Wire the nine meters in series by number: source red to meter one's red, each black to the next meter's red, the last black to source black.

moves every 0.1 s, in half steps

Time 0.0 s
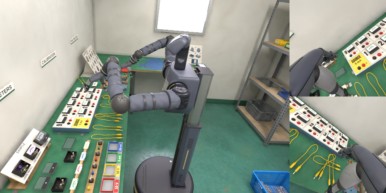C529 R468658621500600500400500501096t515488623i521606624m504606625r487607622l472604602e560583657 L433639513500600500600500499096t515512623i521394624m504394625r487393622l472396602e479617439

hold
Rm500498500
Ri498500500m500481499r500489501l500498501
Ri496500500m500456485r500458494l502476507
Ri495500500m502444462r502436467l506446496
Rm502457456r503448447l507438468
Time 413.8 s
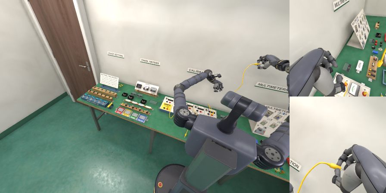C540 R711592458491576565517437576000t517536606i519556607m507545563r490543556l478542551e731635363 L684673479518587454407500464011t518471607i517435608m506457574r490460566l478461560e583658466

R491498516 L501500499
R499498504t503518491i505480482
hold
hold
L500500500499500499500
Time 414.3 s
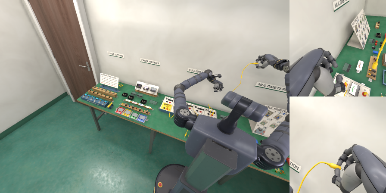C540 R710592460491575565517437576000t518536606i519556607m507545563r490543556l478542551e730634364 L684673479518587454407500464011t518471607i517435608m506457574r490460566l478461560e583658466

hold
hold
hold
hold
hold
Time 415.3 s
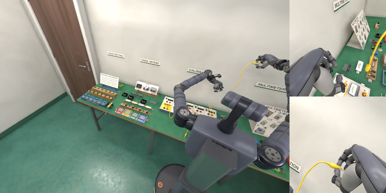C540 R710592460491575565517437576000t518536606i519556607m507545563r490543556l478542551e730634364 L685673479518587453407500464011t518471607i517435608m506457574r490460566l478461560e583658466

hold
hold
hold
hold
hold
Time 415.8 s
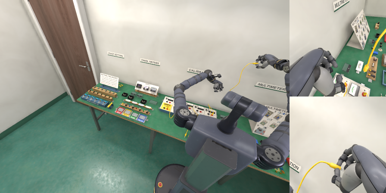C540 R710592460491575565517437576000t518536606i519556607m507545563r490543556l478542551e730634364 L685673479518587453407500464011t518471607i517435608m506457574r490460566l478461560e583658466

hold
hold
hold
hold
hold
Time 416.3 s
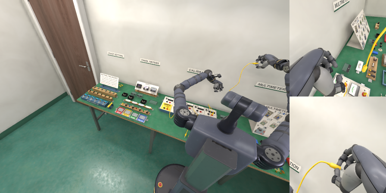C540 R710592460491575565517437576000t518536606i519556607m507545563r490543556l478542551e730634364 L685673479518587453407500464011t518471607i517435608m506457574r490460566l478461560e583658466

hold
hold
hold
hold
hold
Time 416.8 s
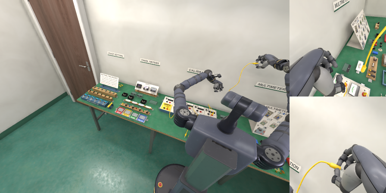C540 R710592460491575565517437576000t518536606i519556607m507545563r490543556l478542551e730634364 L685673479518587453407500464011t518471607i517435608m506457574r490460566l478461560e583658466

hold
hold
hold
hold
hold
hold
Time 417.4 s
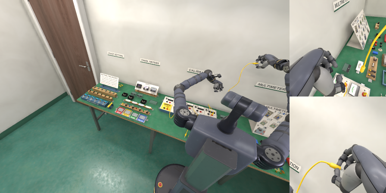C540 R710592460491575565517437576000t519536606i519556607m507545563r490543556l478542551e730634364 L685673479518587453407500464011t518471607i517435608m506457574r490460566l478461560e583658466

hold
hold
hold
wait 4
L502504489
L507510474501500499500
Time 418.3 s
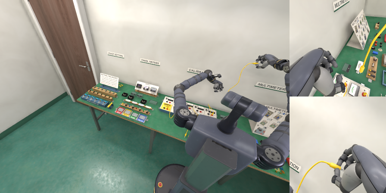C540 R710592460491575565517437576000t519536606i519556607m507545563r490543556l478542551e730634364 L685674479518587453407500464011t518471607i517435608m506457574r490460566l478461560e583658466

L512520457501500496500
L516524447501500496500e486516501
L516524447501500496500e489512500
L516518453e497508500
L514512461e499508499
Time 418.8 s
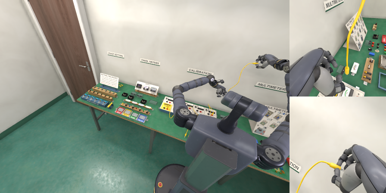C540 R710592460491575565517437576000t519536606i519556607m507545563r490543556l478542551e730634364 L688679467521587454407504464011t518471607i517435608m506457574r490460566l478461560e580662466

L511504470e501504499
L508502480e503498500
L505502486
L501500493
L500500497
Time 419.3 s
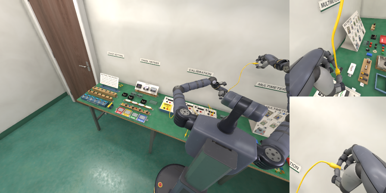C540 R710592460491575565517437576000t519536606i519556607m507545563r490543556l478542551e730634364 L691680461521586454407504464011t518471607i517435608m506457574r490460566l478461560e581662466

hold
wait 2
Lt500495500i501505500
hold
Li501505500
Li500505500
